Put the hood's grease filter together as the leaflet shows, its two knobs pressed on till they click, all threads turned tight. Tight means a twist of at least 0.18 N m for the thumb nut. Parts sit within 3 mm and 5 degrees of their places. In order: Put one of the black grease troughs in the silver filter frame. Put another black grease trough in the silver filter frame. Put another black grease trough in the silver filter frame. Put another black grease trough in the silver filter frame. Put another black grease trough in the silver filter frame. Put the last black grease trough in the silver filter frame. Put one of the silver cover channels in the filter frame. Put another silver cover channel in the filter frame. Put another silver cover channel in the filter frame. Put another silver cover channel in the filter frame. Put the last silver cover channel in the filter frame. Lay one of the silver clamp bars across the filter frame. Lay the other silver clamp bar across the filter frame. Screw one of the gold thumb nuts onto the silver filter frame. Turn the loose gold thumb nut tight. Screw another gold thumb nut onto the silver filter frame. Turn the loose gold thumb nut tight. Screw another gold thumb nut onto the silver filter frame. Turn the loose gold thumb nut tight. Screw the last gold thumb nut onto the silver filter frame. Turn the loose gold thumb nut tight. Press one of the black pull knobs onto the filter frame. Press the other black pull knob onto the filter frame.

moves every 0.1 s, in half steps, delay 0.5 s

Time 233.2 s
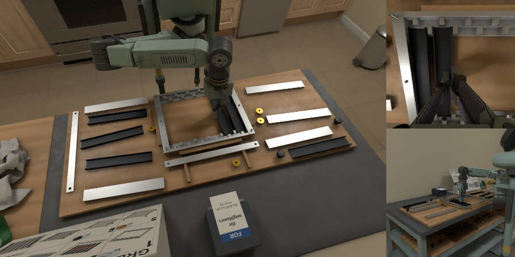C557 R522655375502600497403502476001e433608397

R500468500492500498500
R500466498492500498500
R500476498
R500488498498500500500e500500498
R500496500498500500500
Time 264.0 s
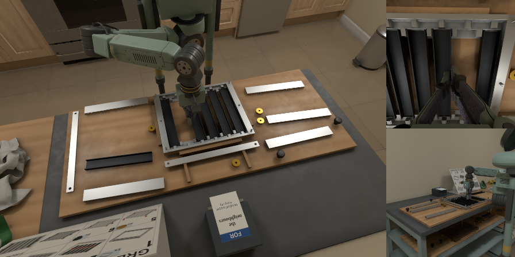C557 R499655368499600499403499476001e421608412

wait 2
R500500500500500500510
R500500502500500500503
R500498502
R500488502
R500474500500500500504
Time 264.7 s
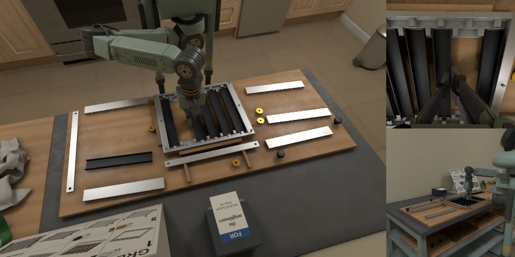C557 R499656368499600499403499476001e421608412

R491456494500494500500
R479442485500484500500
R455454472500466500500
R430478456500448500500e485508521
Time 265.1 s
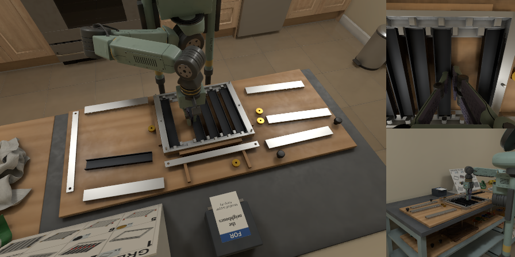C557 R499655369499600499403499476008e421607412

R415494447502438500500e484502529
R415498447500438502500e486498528
R414500445500436502500e490500520
R414502445500436500500e493498515
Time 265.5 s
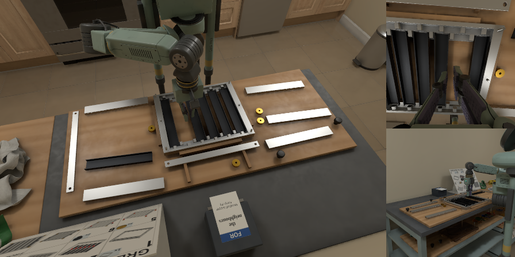C557 R494644366499600499407499464012e421606414

R414502445500436500500e495508505
R413500447500436502500e499498504
R414500445500436502500e502498498
R416500445498436502500e502506490
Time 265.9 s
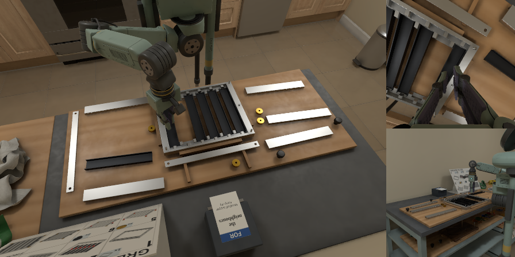C557 R476644354500600500433500426012e418607419

R419502450500440502500e506498489
R428502454500446502500e511488488
R453500470498464502500
R479500485498482502500
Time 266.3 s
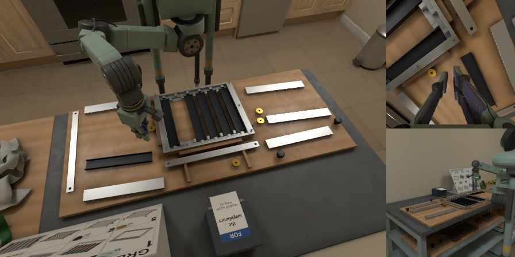C557 R459644344500600501469501405012e417607420

hold
hold
R500500498
hold
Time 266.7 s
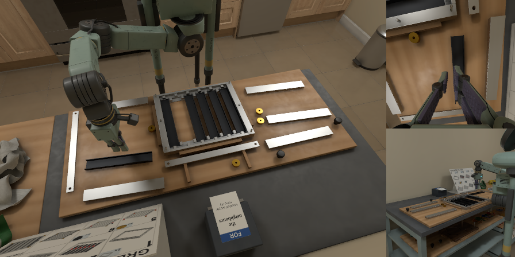C557 R443644334500600501512501401012e419607417

R500502500
R500514500
R500528500
R502542500
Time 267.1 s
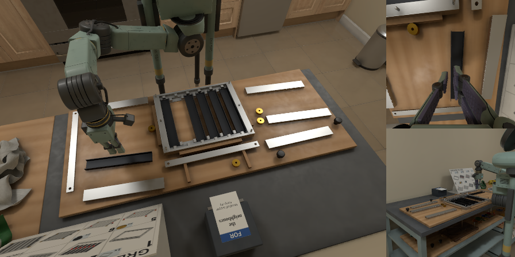C557 R442644333500600500514500401012e419607417

R502546500
R500542500
R500534498
R500518500
hold
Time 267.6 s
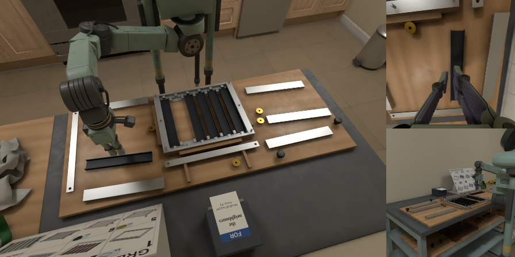C557 R442648333500600500514500401012e418609417

R500500500
R500500500500500500488
hold
R500500500
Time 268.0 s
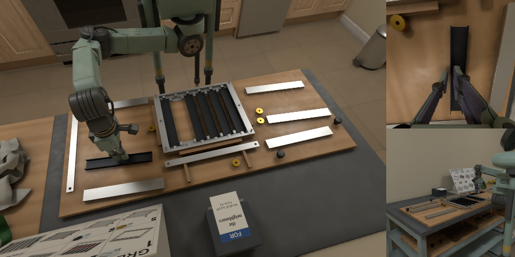C557 R442655333500600500514500401012e417612417

hold
hold
hold
hold
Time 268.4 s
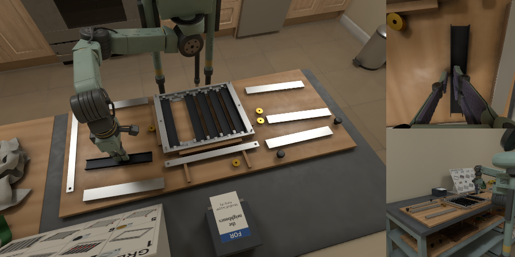C557 R442656333500600500514500401011e417613418

hold
hold
hold
R500474500
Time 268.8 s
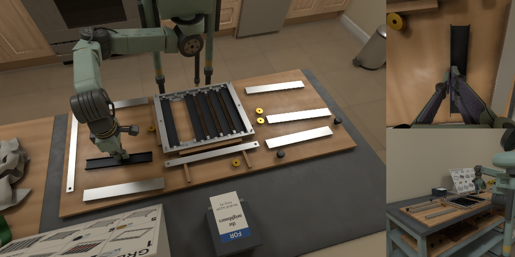C557 R442656333500600500514500401001e417613418

R503450503500502498500
R520438512500516498500
R538442524500530500500
R552464536498540500500
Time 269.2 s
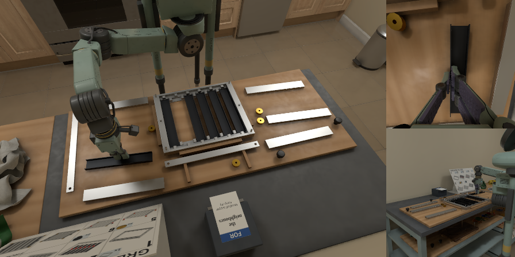C557 R442656333500600500514500401001e417613418

R557486539498546498500
R557500541499548496500
R559500539499546496500
R559500539501546496500
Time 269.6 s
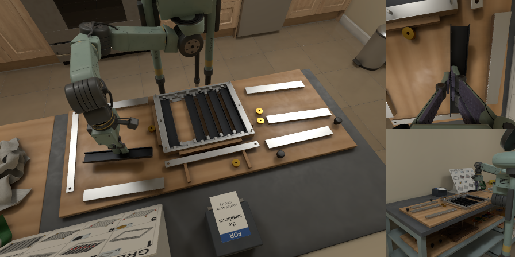C557 R446645335500600500503500400001e418607418

R559500539501548496500
R557500541498546498500e498496510
R557500541498546498500e497502505
R559500539499548496500e500500502
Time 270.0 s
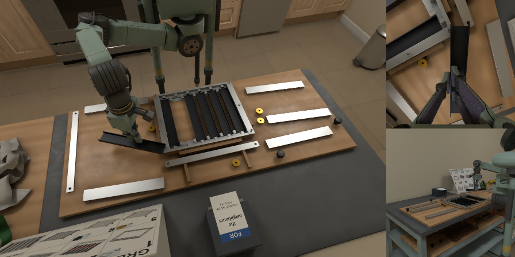C557 R457643343501600498473498404001e418603423

R559498539501548496500e499506494
R559500539501546496500e503498495
R559500539498546498500e506496493
R557500539498546498500e506498489
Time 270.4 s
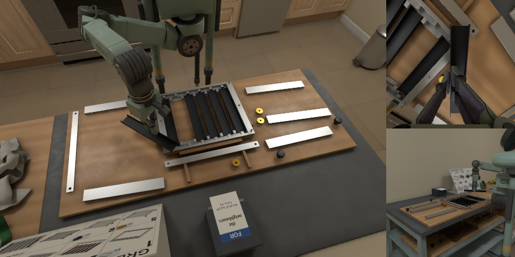C557 R471643353502600496438498421001e418600426

R557502539500546498500e506502481
R548514533500538498500e503512478
R537528526500530498500e501512484
R519524514500516498500
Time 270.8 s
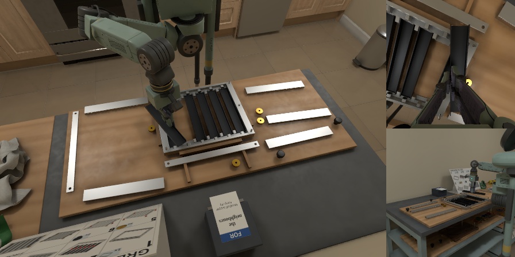C557 R484643361502600494415499447001e418599426

R505512503
hold
hold
hold
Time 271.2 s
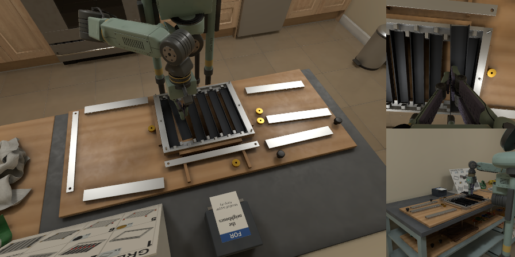C557 R494646368501600493404499473001e419601422

R500518502
R500534502500502500500
R499530504
R499514506
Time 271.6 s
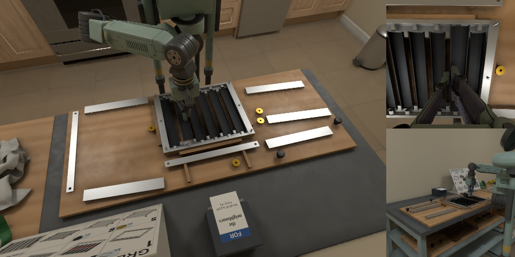C557 R495648369502600493403500476001e419601422

R499512504506500501500
R500518500512500503500
R500514500
R500506502502500500500
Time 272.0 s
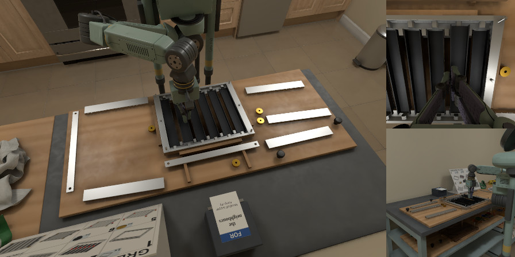C557 R495653369501600494403500476001e418603422

hold
hold
R500492500498500500500
R500478500494500499500
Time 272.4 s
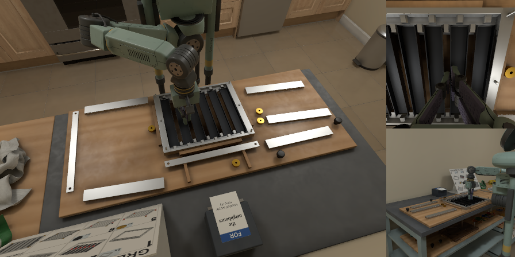C557 R495655369500600500403500476001e419603419

R500468498492500498500
R500468498492500498500
R500478498
R500488500498500500500
hold
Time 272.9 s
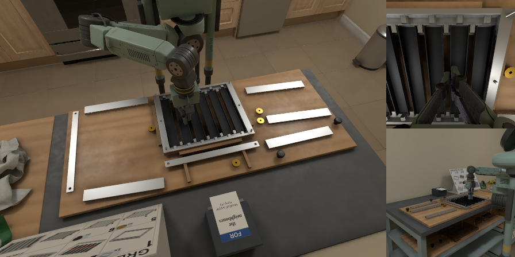C557 R495653369501600497403500476001e419602420

hold
hold
R500518498
R500534498
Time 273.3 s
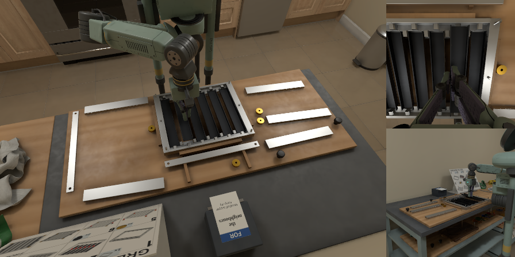C557 R495648369502600494403500476001e419601422

R500530502500500502500
R498514508502500502500
R497512505510500502500
R498518498514500503500
R500514498510500502500
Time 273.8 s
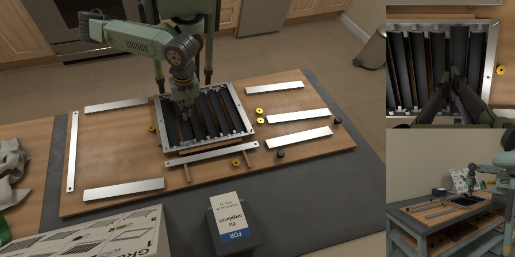C557 R495649369502600494403500476001e419601422

R500504500502500500500
hold
hold
R498504500502500500510
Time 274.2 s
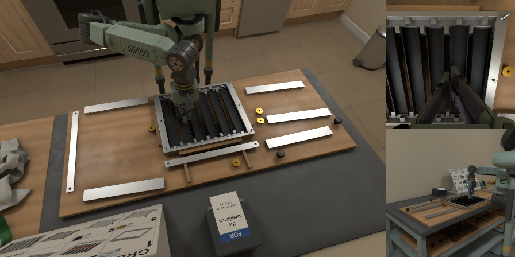C557 R495654369500600498403500476001e420603419

R498502500
R498490500
R498472498500502500535
R492450488500508500500
R483440474500518500500
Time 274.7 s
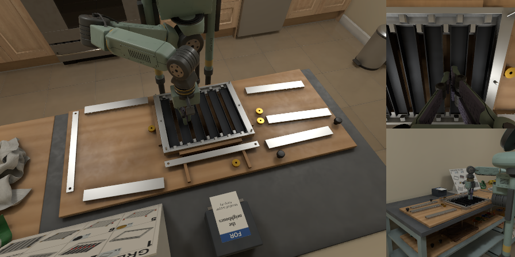C557 R495655369500600500403500476001e420602419

R462458449500536500500
R442480426498554500500e502504492
R434496416498560500500e498524479
R434500414500562500500e505514478
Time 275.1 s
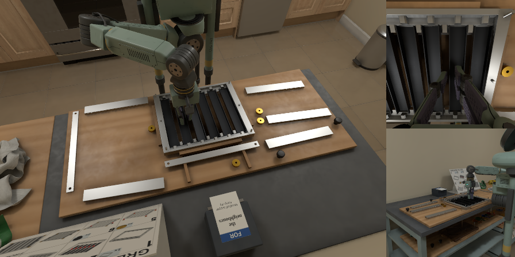C557 R494653369499600501403499477023e420601419

R436502417500560502500
R434500414498562502500
R434500414498562502500
R434500414498562502500
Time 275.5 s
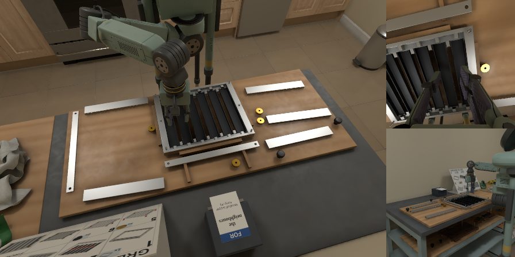C557 R485643356500600501400500508042e422600418

R434502414498562502500
R433502414498562502500
R433500412498562502500
R435500412498562502500
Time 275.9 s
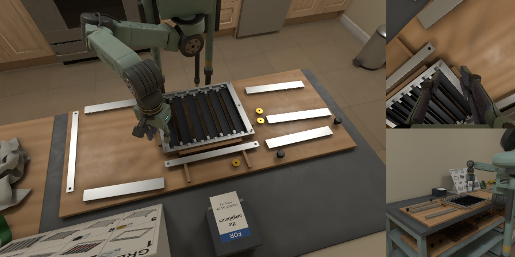C557 R472644340500600501411500546042e424599414

R440502420498558502500
R449502432497548503500
R468502458497530503500
R486500481498512502500
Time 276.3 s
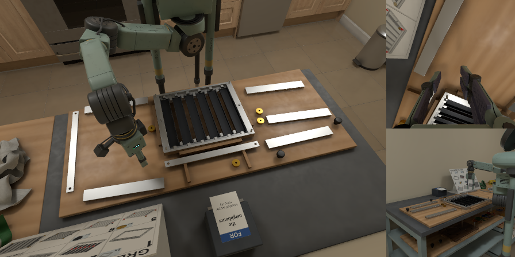C557 R458644322501600501440500580042e430599406

R495500493498504502500
hold
hold
hold
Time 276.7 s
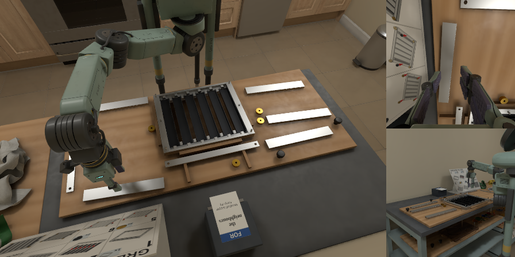C557 R446643306501600501478499598042e440602393

R500526502
R502550502
R500560502
R500546500500498500500
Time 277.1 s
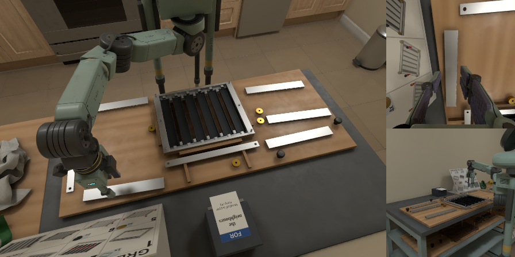C557 R444644303500600500484500599042e442603391

R500526502
hold
R502500500
R500500498500500500484
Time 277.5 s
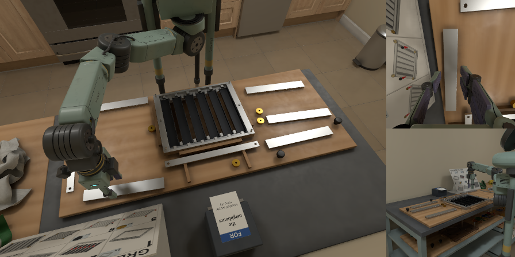C557 R444651303500600500484500599042e439606393

R500500498
R500500500
hold
hold
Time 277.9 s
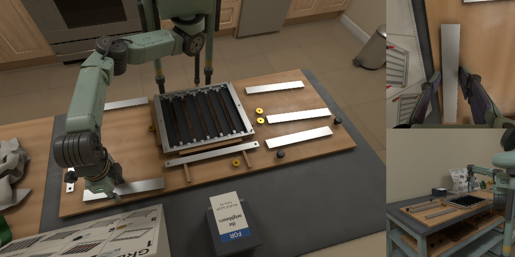C557 R444655304500600500483500599042e437607393

hold
R500500500500500500492
hold
hold
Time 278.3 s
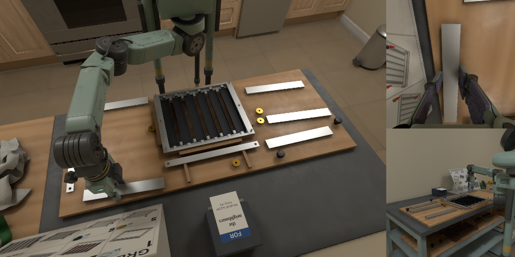C557 R444655304500600500483500599034e438607393

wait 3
R500474500
R503448503500498500500
R520434521500486500500
R537440539500472500500
R552464554500462500500
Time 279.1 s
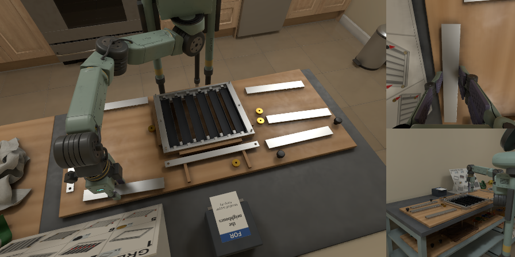C557 R444655304500600500483500599033e438607393

R560488562500456500500
R565500567500454500500
R565500567500454500500
R566500565500452500500
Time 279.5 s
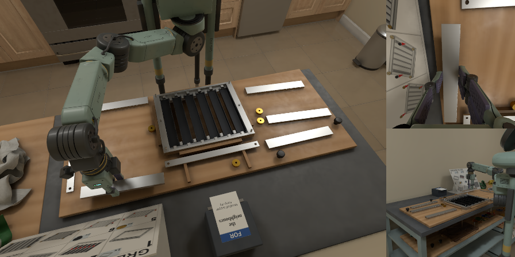C557 R447645306499600500476500597033e438601396

R566500565500452498500
R567500568500452498500
R567500570500452500500e484506519
R567500568500452500500
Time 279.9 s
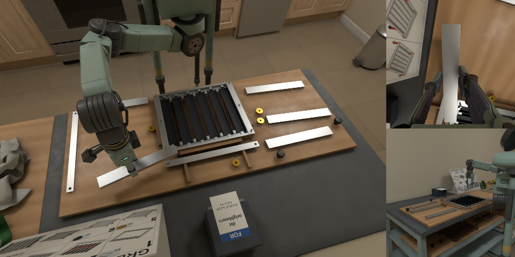C557 R460642320498600498446501584033e431597406

R566500565502452500500
R565500567502452500500
R567500568500452500500
R566500565500452500500
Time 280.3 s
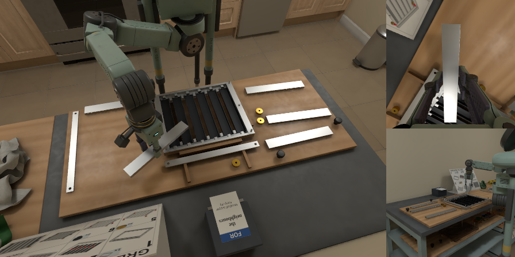C557 R472642332499600497423501564033e428596411

R566500565500452498500
R565502567500452498500
R566504565500454500500
R554516554500462500500
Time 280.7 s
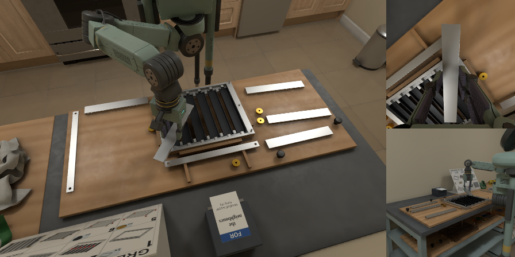C557 R488642348499600496404500529033e425597414

R540528541502470500500
R522524521502484498500
R509512506
hold
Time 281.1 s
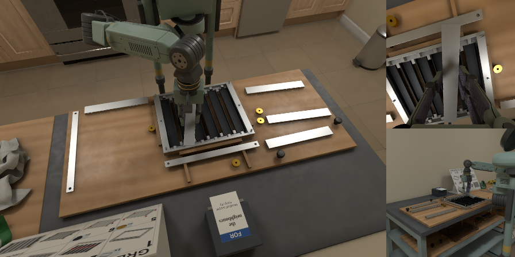C557 R502642362500600494400500494033e426598412

R500500500500500500500
hold
hold
R500516500
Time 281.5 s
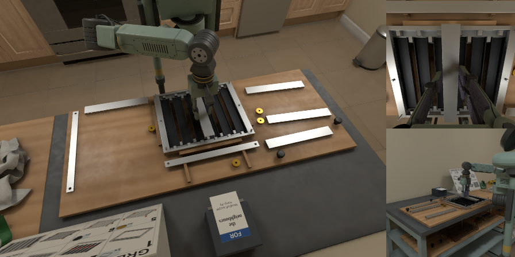C557 R509647370501600495403500476033e427600409

R498528500500498500500
R497524503
R497512505
R499512504503500503500
R500514500509500504500
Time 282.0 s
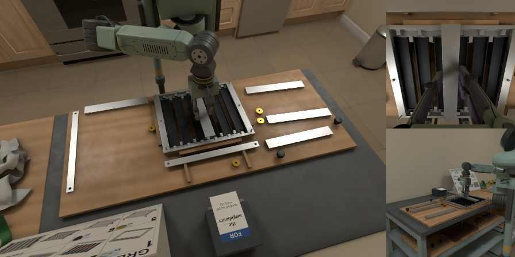C557 R509648370501600495403500476033e427600409

R500512500508500502500
R500504502
R500500502500500500500
hold
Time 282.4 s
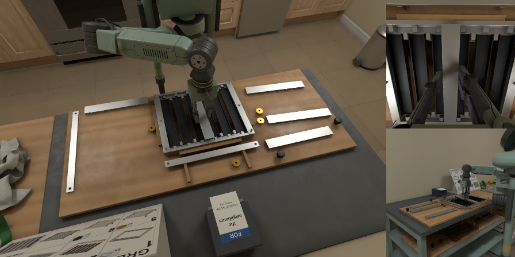C557 R509652370501600496403500476033e426602409

R500502502500500500510
R500500502
R500496500
R500486500
R504472501500498500500
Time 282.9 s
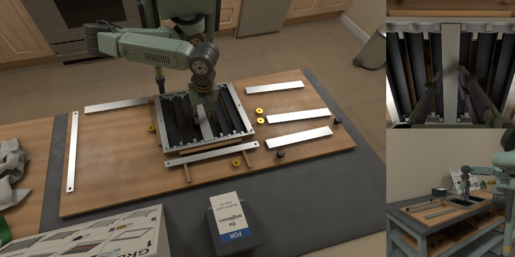C557 R509653370500600500403500476033e427602407

R522458511500488500500
R546452524500476500500
R572468538500462500500
R590490546500452500500
